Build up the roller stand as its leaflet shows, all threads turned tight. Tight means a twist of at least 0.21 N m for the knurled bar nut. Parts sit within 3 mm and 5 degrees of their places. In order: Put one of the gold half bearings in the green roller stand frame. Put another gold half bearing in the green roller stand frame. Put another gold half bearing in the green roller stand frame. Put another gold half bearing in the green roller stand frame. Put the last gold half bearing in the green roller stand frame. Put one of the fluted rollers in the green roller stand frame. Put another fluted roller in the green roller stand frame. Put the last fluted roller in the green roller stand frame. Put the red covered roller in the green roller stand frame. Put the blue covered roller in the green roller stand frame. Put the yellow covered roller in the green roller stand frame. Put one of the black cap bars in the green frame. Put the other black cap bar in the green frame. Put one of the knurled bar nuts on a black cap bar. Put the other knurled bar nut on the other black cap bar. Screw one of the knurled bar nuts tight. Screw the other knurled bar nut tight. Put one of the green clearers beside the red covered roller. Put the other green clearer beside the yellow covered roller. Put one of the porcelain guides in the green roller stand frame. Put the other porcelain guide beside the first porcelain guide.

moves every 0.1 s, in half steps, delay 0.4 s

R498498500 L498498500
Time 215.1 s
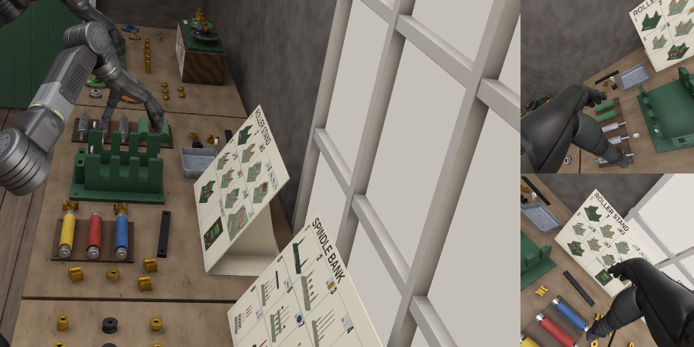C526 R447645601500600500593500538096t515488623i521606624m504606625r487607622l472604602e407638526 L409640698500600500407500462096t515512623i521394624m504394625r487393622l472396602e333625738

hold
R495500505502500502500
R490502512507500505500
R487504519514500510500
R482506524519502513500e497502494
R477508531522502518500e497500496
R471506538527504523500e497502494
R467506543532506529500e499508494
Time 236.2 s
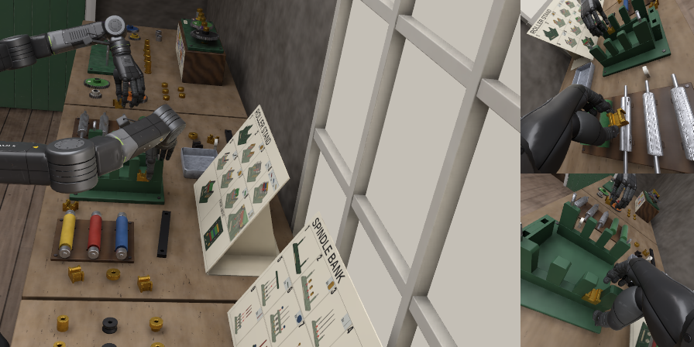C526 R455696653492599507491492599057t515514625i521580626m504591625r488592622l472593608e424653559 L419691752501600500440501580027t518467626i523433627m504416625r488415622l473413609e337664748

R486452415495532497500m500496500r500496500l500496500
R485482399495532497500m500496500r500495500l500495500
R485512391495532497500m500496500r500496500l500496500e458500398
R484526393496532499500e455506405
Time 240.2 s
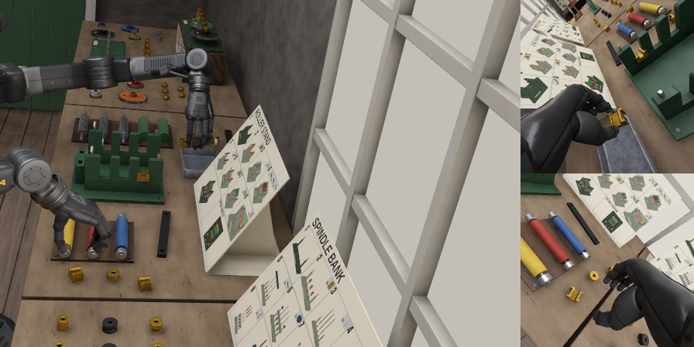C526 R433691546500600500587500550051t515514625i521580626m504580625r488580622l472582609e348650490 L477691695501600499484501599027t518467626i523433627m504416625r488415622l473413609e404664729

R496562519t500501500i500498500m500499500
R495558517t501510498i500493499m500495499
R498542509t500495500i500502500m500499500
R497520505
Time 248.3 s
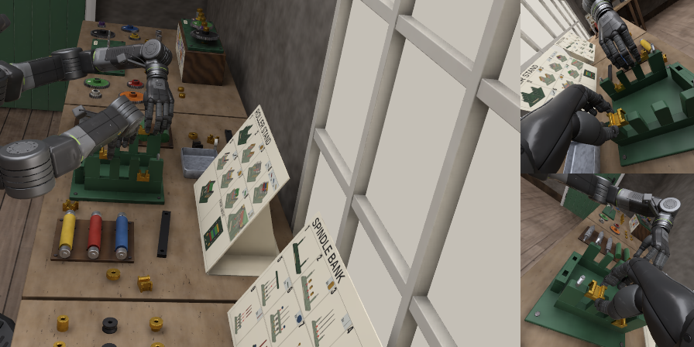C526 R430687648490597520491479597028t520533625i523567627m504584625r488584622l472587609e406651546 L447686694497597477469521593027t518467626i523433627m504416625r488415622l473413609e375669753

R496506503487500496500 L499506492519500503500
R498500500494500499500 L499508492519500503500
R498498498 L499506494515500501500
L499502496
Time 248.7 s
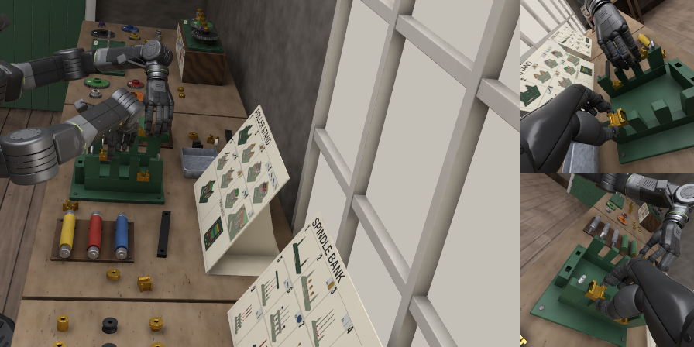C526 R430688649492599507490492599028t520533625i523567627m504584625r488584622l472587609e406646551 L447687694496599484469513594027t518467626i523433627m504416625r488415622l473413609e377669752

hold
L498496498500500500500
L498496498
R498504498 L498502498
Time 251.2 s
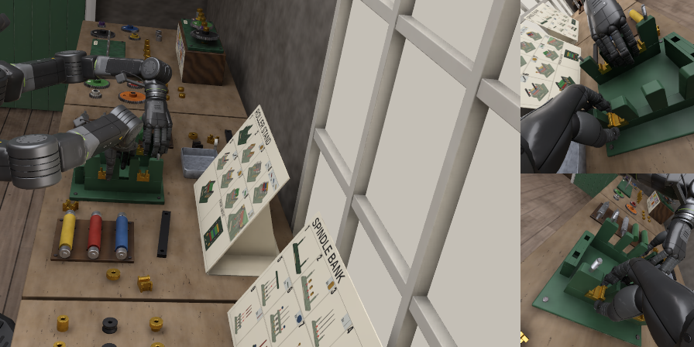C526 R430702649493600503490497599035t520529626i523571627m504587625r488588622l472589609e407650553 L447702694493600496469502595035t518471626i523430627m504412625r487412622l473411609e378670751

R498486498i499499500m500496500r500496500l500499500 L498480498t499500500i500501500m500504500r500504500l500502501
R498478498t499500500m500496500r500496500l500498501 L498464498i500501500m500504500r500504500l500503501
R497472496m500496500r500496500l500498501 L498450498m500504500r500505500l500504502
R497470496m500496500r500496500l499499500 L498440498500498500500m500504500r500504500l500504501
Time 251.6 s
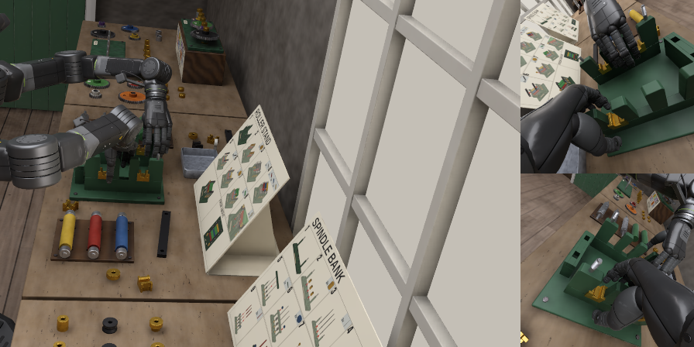C526 R430702649493600503490496599059t516514624i522581626m504595626r488596622l473595607e407650553 L447701694494600496469502595059t516486625i521419625m504404625r487404622l472403606e378670751

R498464498m500495499r500496500l500498501e498480509 L498432498500492500500m500505500r500504500l500503501
R498456500m500495499r500496500l500498500e495476507 L500434500500484500500m500505500r500504500l500503501
R498446498m500495500r500495500l500498500e495476507 L503442506502474500500m500505500r500505500l500504501
R495442495m500496500r500495500l500496500e493472503 L507452513502466500500m500504500r500505500l500505501
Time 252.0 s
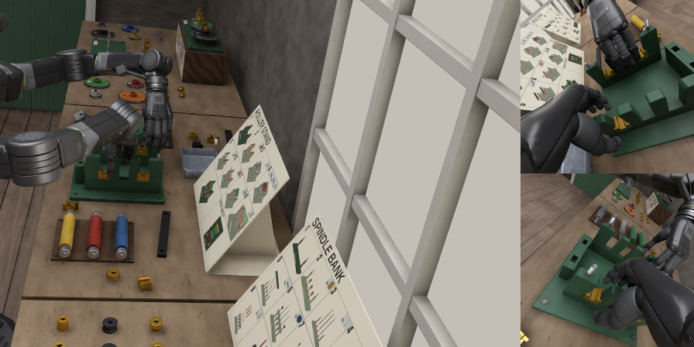C526 R430697649493600503490496599056t515514624i521580626m504590626r488590622l473591608e407649553 L447694694494600496469502595056t515485625i521420626m504409625r488409622l472407608e379669751

R491438487496506499500m500496500r500495500 L512460520502462500500m500504500r500505500l500504500
R483440473493510497500m500496500r500496500l500496500 L517468527500460498500m500504500r500504500l500504500
R471454457493510497500l500496500 L520480533500460498500m500504500r500503500
R464474442493510497500 L523488536502460500500l500502500
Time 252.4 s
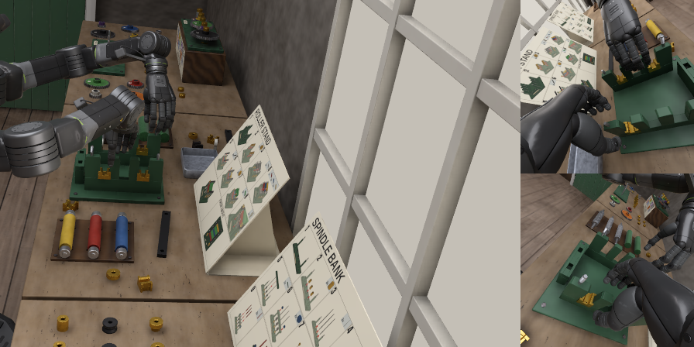C526 R430688649493600503490496599053t515514624i521580626m504584625r488585622l473588609e406644554 L448682695494600495455502590053t515485625i521420626m504415625r488415622l472412609e380666750

R464498438493512497500e470476440 L523492536502460500500
R464518438493512497500e471482444 L524498538502460500500
R465532444493510497500e473492446 L524502540502460500500
R468546449491510498500e477496455 L524506538502462500500
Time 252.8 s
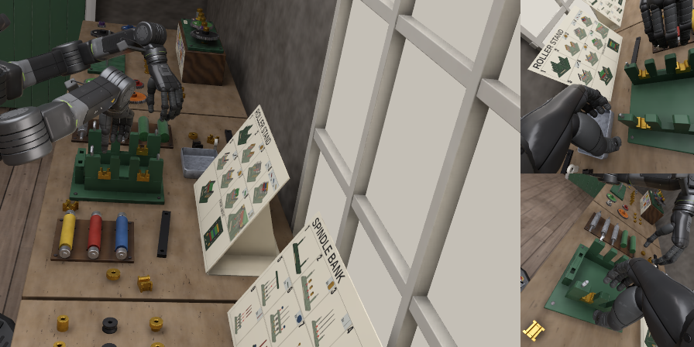C526 R426678643494600499497501600051t515514624i521580626m504580625r488580622l473582609e402636549 L452676701496600494432502573050t515485625i521420626m504420625r488419622l472417609e377664752

R474554458492510500500e483500467 L523506536502462498500
R477560466494512499500e490504478 L523510536504462497500
R483566473493512497500e493502487 L523510536502460500500
R488564480493510497500e500502498 L523512534502460500500
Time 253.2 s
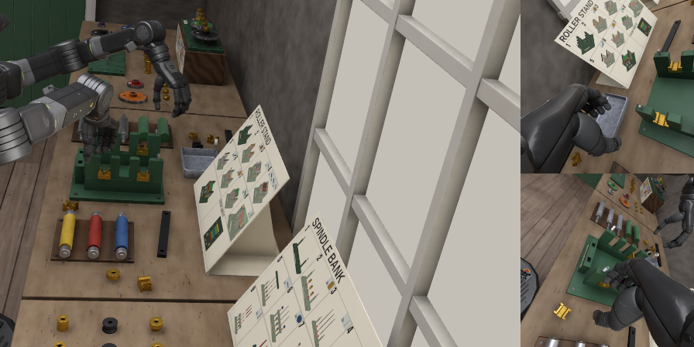C526 R419683630497600495505506600050t515514624i521580626m504579625r488580622l473582609e396632537 L458676710498600494413501550050t515485625i521420626m504421625r488420622l473418609e375663753

R491560487494508499500e505504505 L523514536502460500500
R495552493494508499500 L523514536502462500500e506496497
R495540497 L523514534502462500500e506496497
R498524498 L523512534502460500500
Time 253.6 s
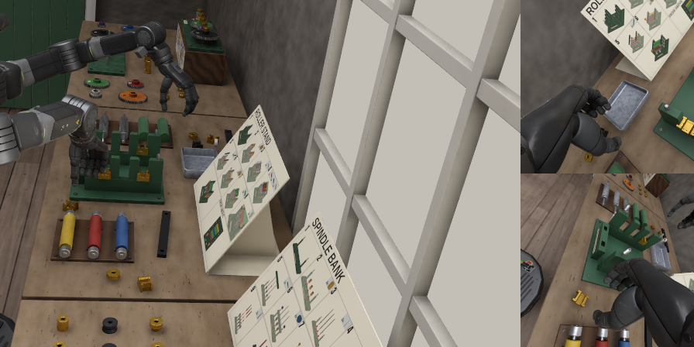C526 R415696623497599490513511599050t515514624i521580626m504579625r488580622l472582609e393632531 L463679717500600495403501524050t515485625i521420626m504421625r488420622l473418609e374663753

R498514498 L520518533502460500500
L522518532502462500500
L521518535502462502500
L521518535502460502500
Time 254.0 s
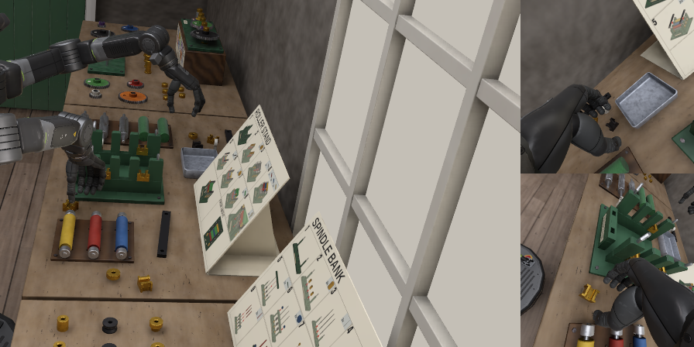C526 R414706622497599486518514597050t515514624i521580626m504579625r488580622l472582609e394632533 L468683726501600496400501496050t515485625i521420626m504421625r488420622l473418609e375663753

L520518533502460500500
L520520533502460500500
L522520532502462500500
L520520533502462502500
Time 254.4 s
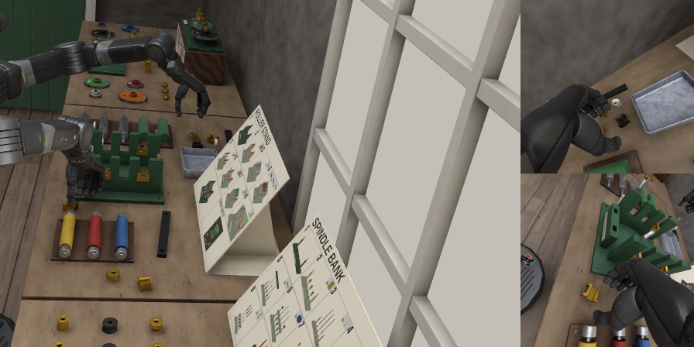C526 R414707622497599486518514597050t515514624i521580626m504579625r488580622l472582609e394633533 L473687733501600497405500468050t515485625i521420626m504421625r488420622l473418609e378663751

L520522531502460502500
L520522531502460500500
L520522531502462500500e534498475
L520524531500462502500
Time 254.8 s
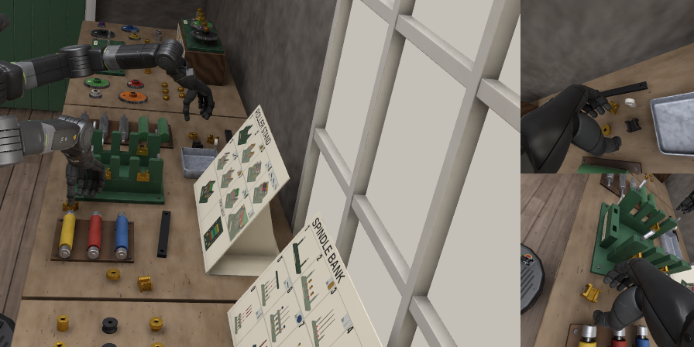C526 R414707622497599486518514597050t515514624i521580626m504579625r488580622l472582609e394633533 L478692740501600498418500442050t515485625i521420626m504421625r488420622l473418609e383664748

L520524531500460502500
L520526529502460500500
L517528527502462500500
L512528520502468500500
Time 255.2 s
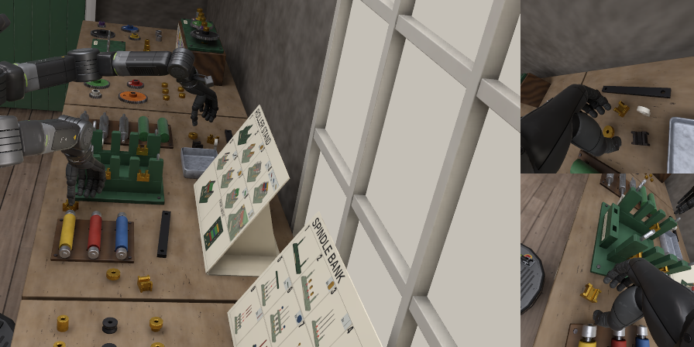C526 R414707622497599486518514597050t515514624i521580626m504579625r488580622l472582609e394633533 L483697748501600499438500421050t515485625i521420626m504421625r488420622l473418609e389665744

L506528511500476502500
L501524506500486500500
hold
L498500500
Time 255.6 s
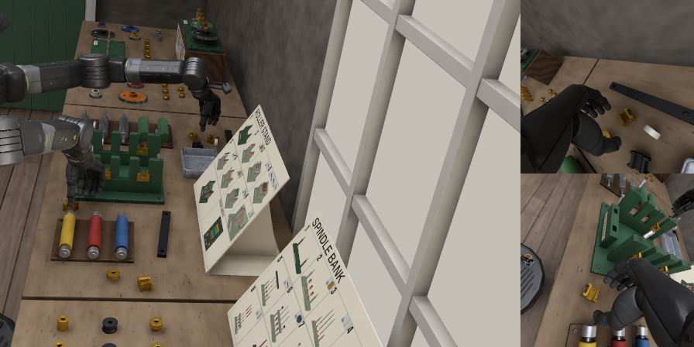C526 R414707622497599486518514597050t515514624i521580626m504579625r488580622l472582609e394633533 L487704754500600499462499407050t515485625i521420626m504421625r488420622l473418609e397665736

L498496498502500500500
hold
hold
hold
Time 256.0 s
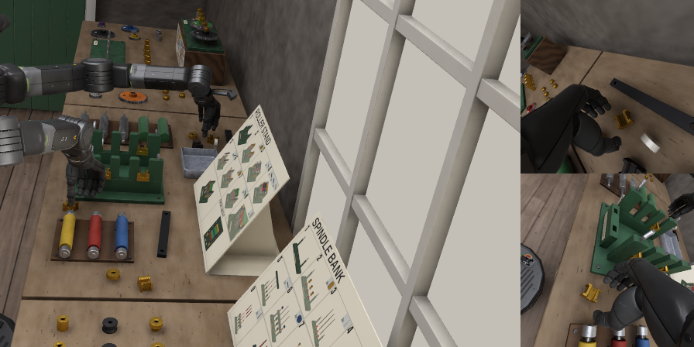C526 R414707622497599486518514597050t515514624i521580626m504579625r488580622l472582609e394633533 L488708755500600499471499404050t515485625i521420626m504421625r488420622l473418609e401667733

R500512498t500501500i500498499m500499500r500498500l500498500 L500506498500504500500t500499500i500502500m500502500r500502500l500501500
R499524496500500498500t500503500r500496500l500496500 L500516500500506500500t500497499m500501500r500504500l500504500
R497530496t501515498i500492499m500496500l500497500 L500526500t501486498i500507499m500504499
R498524498t500501500i500499500m500500501 L500526500t500498500i500502500m500501500l500502500
R498512498t501511499i500493500m500496500 L498514498t501490498i500507499m500504499
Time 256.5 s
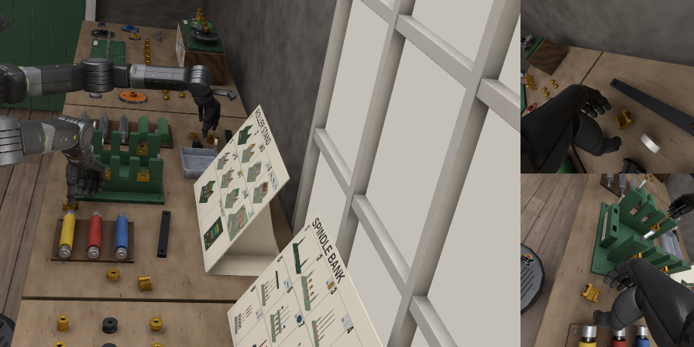C526 R414707622497599486518514597050t515514624i521580626m504579625r488580622l472582609e394633533 L488708755500600500471500404050t515485625i521420626m504421625r488420622l473418609e401667733

R498502498t499495501i500501501m500499500 Lt500505500i500499500m500501500
hold
Ri500503500 L498496498t499507501m500499501
Rt507507501i500493500m500509500r500508500l501504500
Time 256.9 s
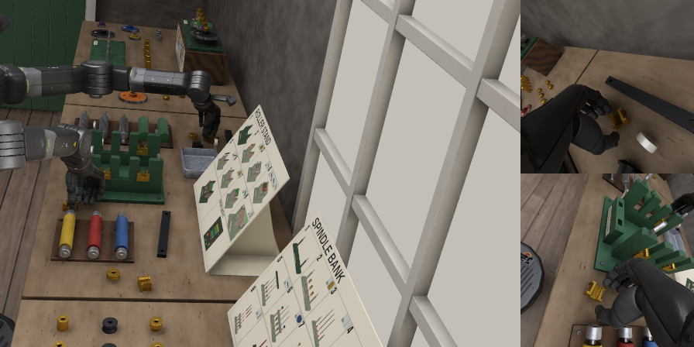C526 R415713622498599486518514597038t516523623i521574625m504577625r488576622l472579609e396635533 L489713756500600500468500405037t515477624i521425625m504424625r488423622l472422609e401669733

Rt507517500i501490501
Ri501491501
Ri500488499m500502500l500503500
Rt502509499i500486497
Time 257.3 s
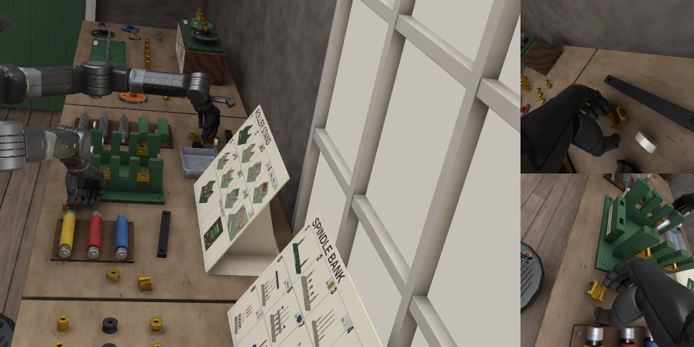C526 R414713622498599486518514597042t515519624i521575626m504576625r488576622l472579609e396635533 L488714756500600500468500405041t515481624i521425625m504425625r488424622l472422609e400670733

Rt502514497i499486497l499503500
Rt502522494i499487497l499502500
Rt502524492
R498500498t501524492l500501500
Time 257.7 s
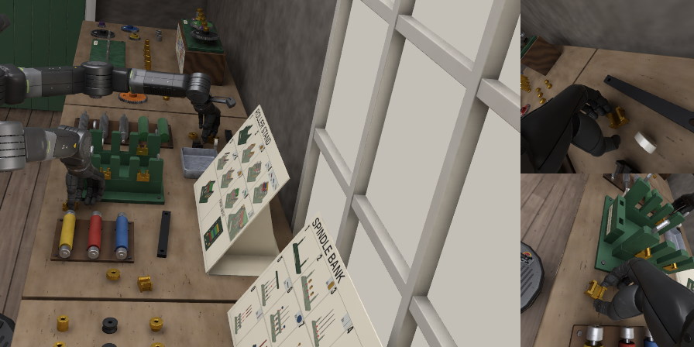C526 R415713622498599486518514597030t521531625i522567627m504584625r488584622l473583609e396635533 L489714756500600500468500405043t515482624i521425625m504424625r488424622l472422609e401670733

Rt500523492
hold
hold
Lt507485501i500509501m500492500r500492500l501495500
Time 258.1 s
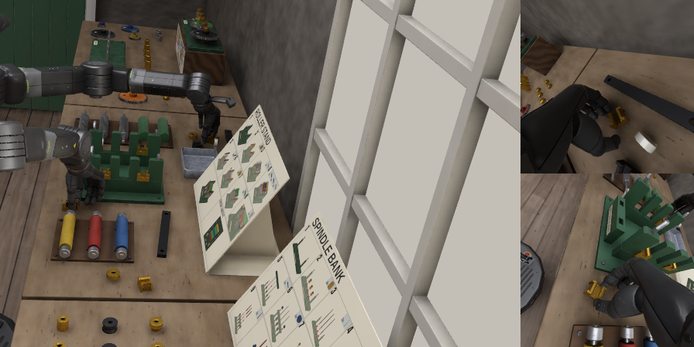C526 R415713622498599486518514597028t522532626i522567628m504584625r488584622l472586609e396635533 L488714756500600500468500405043t515482624i521425625m504424625r488424622l472422609e401670733

Lt507482501i501509502
Li501509501l500495500
Li500513499l499496500
Lt502491498i499515497
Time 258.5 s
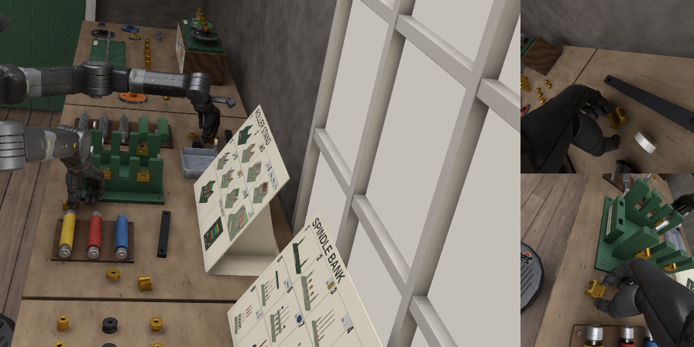C526 R414713622498599486518514597027t521534625i523568628m504584625r488584622l472587609e396635533 L488714756500600500468500405043t515482624i521425625m504424625r488424622l472422609e401670733

Lt503487496
hold
Lt501485495
Lt500483494
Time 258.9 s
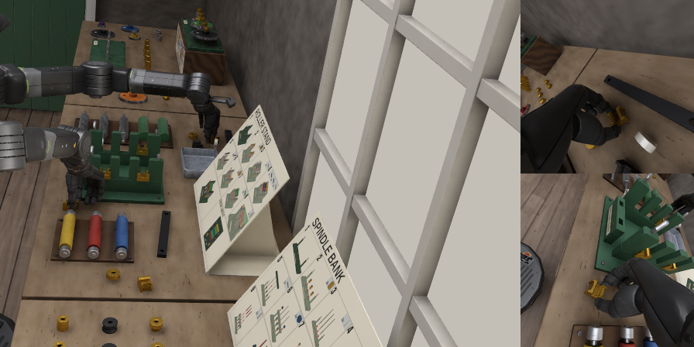C526 R414713622498599486518514597027t520534625i523569628m504584625r488584622l472587609e396635533 L488714756500600500468500405029t521469626i522433627m504416625r488416622l473415609e401670733

Lt499482494
hold
hold
R498494498 L498480498
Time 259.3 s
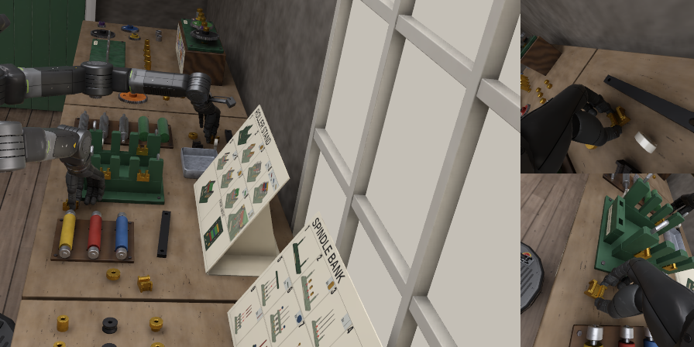C526 R415713622498599486518514597027t520534625i523569628m504584625r488584622l472587609e396635533 L489714755500600500468500405029t523469626i522434627m504416625r488416622l472413609e401670733

R498486498 L497464496500502500500
R498474498 L492454491500514498500
R500464498 L483458483502526498500e469484532
R502452502504496499500 L475464476504534497500
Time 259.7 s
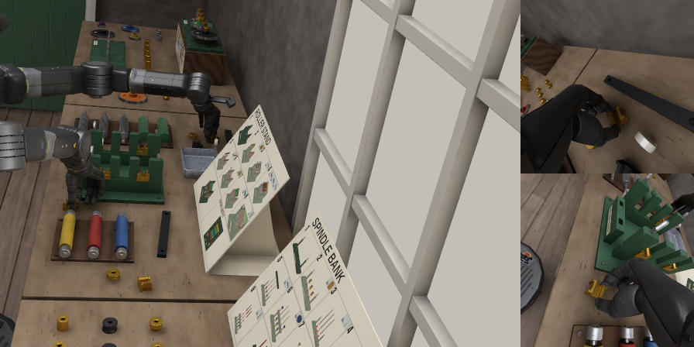C526 R415713622498599486518514597027t520534625i523569628m504584625r488584622l472587609e396635533 L489714755500600500468500405028t521467625i522433628m504416625r488416622l472413609e401670733

R507446507508492500500 L472470471504538497500
R515446513511490502500 L471476467504540497500
R524446520510490500500e508508509 L471476467501540496500
R529448525508490500500e512504518 L471478467501540496500
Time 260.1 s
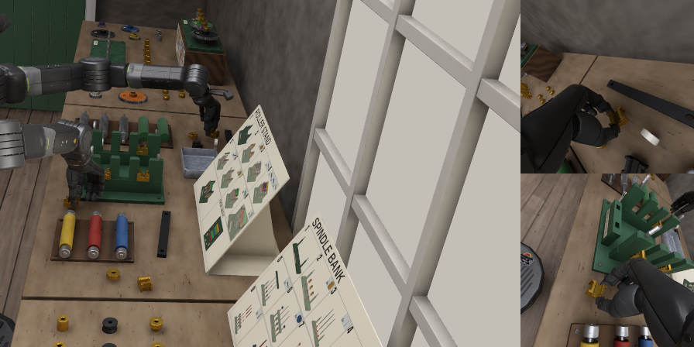C526 R415709622498599486518514597026t520536625i523570628m504584625r488584622l472587609e395634533 L487707754500600500460501408027t520467625i522433628m504416625r488416622l472413609e397667737

R530452529508490500500e517510523 L469478467502538498500
R533454532511490502500e521516526 L469476465501538496500
R537460532511490502500e522516532 L469478465501540496500
R539464533511490502500 L469480467501540496500
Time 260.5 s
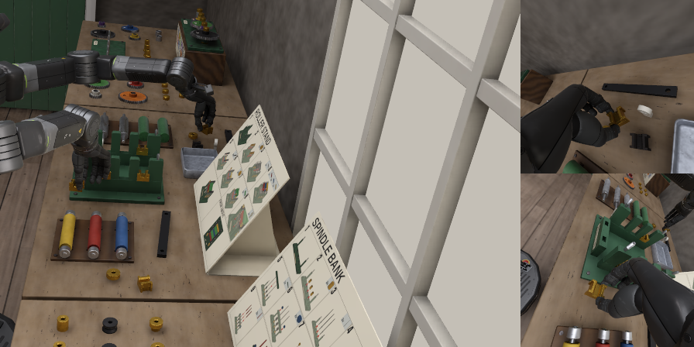C526 R418698625498600492511508599026t520536625i523570628m504584625r488584622l472587609e395635531 L482702748503600503436504424027t520467625i522433628m504416625r488416622l472414609e387667745

R539466535510490500500 L469480467499540496500
R540470537510488500500 L469480467499538496500
R540472539511488502500 L469480467499538496500
R542478539509490502500 L467480468501540496500
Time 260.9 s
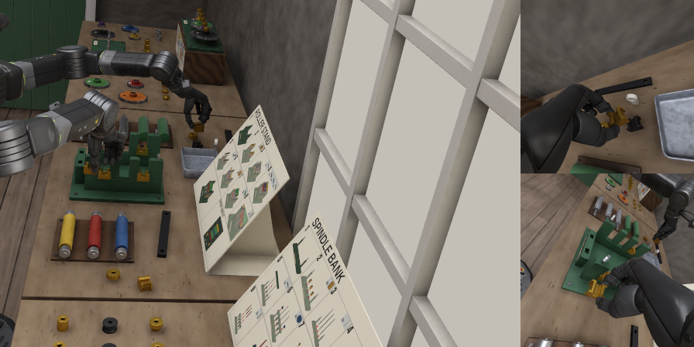C526 R425689632497600499504501600026t520536625i523570628m504584625r488584622l472587609e398637537 L476698741507600503417507445027t520467625i522433628m504416625r488416622l472414609e378666751

R542482537509492502500 L467482468499540496500
R537492532508492500500 L469480467499538496500
R529504525508492500500 L469480465499538496500
R515512515e507514525 L469482465499540496500
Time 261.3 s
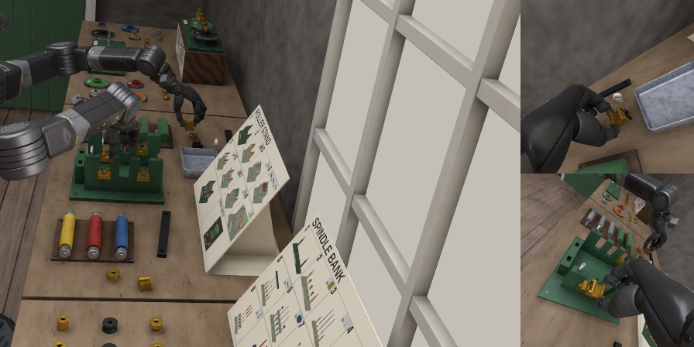C526 R434683641496600506495494600026t519536625i523570628m504584625r488584622l472587609e403642546 L470694734510599501405510470027t520467625i522433628m504416625r488416622l472414609e370666755

R505514505502498502500 L469482467497540496500
R500508498 L467482468497540496500
L467484466497538496500
L469484467497538496500
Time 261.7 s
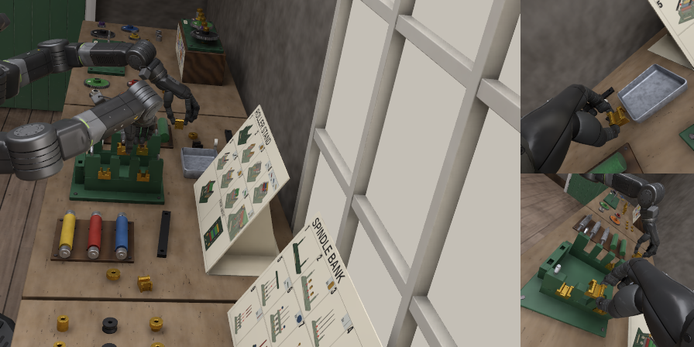C526 R442681648494599511489488599026t519536625i523570628m504584625r488584622l472587609e407647556 L464691727513599498401513498027t520467625i522433628m504416625r488416622l472414609e363666758

L469484465497540496500
L469484467497540496500
L469484467497540496500
L469484467495538497500
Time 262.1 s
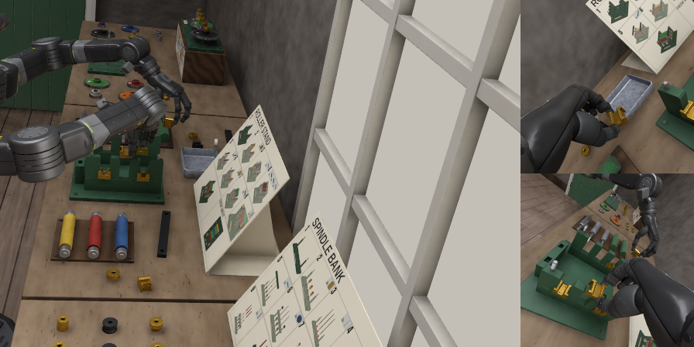C526 R443684649493599512488487599026t519536625i523570628m504584625r488584622l472587609e408648557 L458688721514599492405516526027t520467625i522433628m504416625r488416622l472414609e358665759

L469486465496540499500
L469486465498540498500
L471486465498540498500
L469486467496538499500
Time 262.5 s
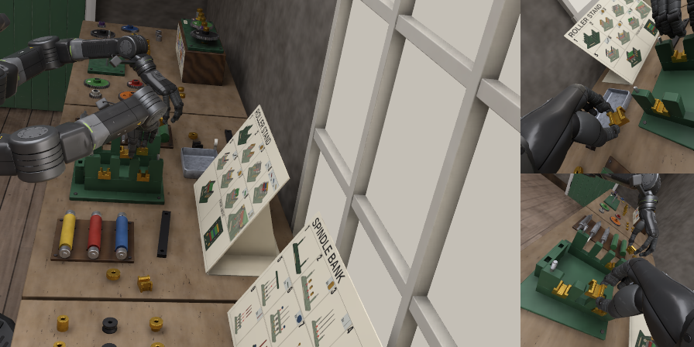C526 R443684649493599512489487599026t519536625i523570628m504584625r488584622l472587609e408648557 L452686714514598487417519552027t520467625i522433628m504416625r488416622l472414609e356665759

L469488467496538499500
L469490465496540499500
L471492463496540499500e522496496
L471494465496538499500
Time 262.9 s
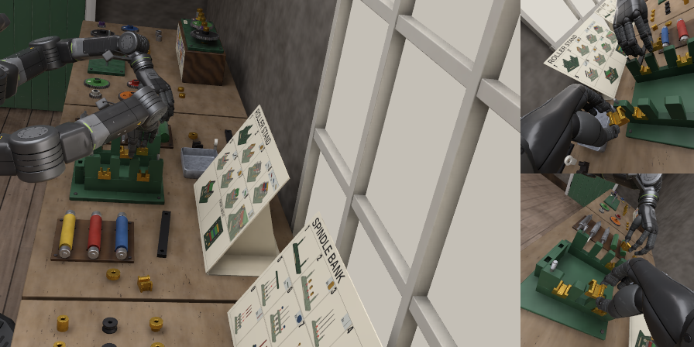C526 R443684649493599512489487599026t519536625i523570628m504584625r488584622l472587609e408648557 L446683706511598481435521573027t520467625i522433628m504416625r488416622l472414609e358665759

L472496469496536501500
L479508477496528501500
L487516486498518500500
L493512493
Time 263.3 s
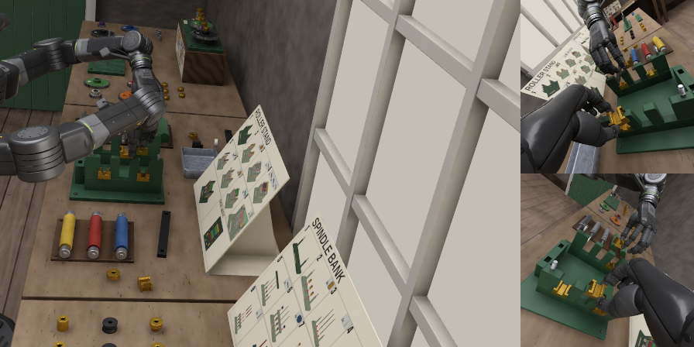C526 R443684649493599512489487599026t519536625i523570628m504584625r488584622l472587609e408648557 L439682699505597475459525588027t520467625i522433628m504416625r488416622l472414609e361665758

hold
L498496498500500500500
hold
hold
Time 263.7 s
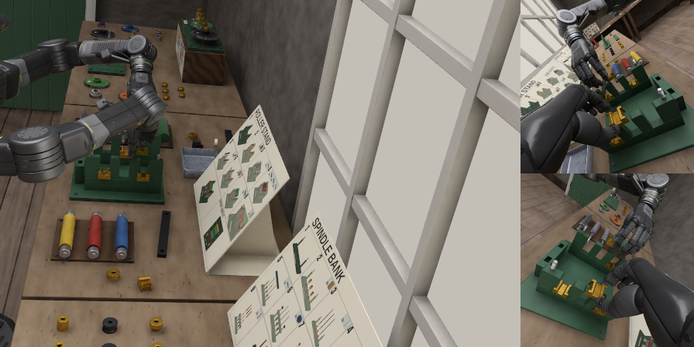C526 R443684649493599512489487599026t519536625i523570628m504584625r488584622l472587609e408648557 L435684694500596472478527594027t520467625i522433628m504416625r488416622l472414609e364666757

R497500496505504503500 L499498494
R495504493509508506500 L500498490502502500500
R495506495507508505500 L500502492
R496504501 L499504494
R497504505 L497506496
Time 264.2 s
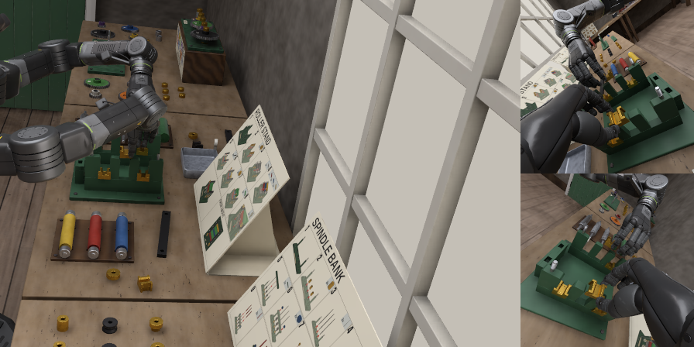C526 R443684649493599512489487599026t519536625i523570628m504584625r488584622l472587609e408648557 L435684694500596472479527594027t520467625i522433628m504416625r488416622l472414609e364666757

R495504507 L497504496
R497504505496500499500 L499504494
R497502505489500498500 L498504490
R497504505483500497500 L499504492506500501500
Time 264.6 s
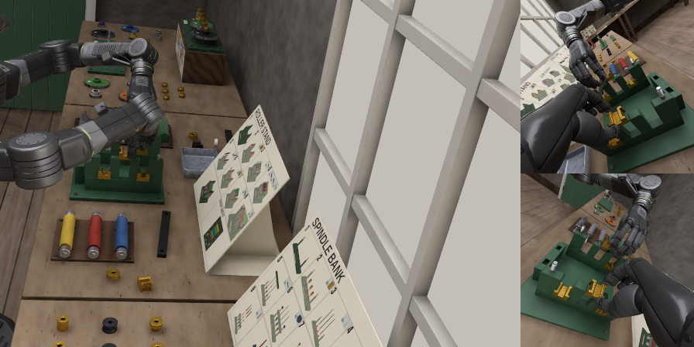C526 R443685649491598516493483598026t519536625i523570628m504584625r488584622l472587609e408650554 L435685693500596473479526594027t520467625i522433628m504416625r488416622l472414609e365666757

R497504505481500497500 L499502492513500502500
R496508503481500497500 L498504490517500503500
R496508503483500497500 L499506492519500504500
L499508492519500504500
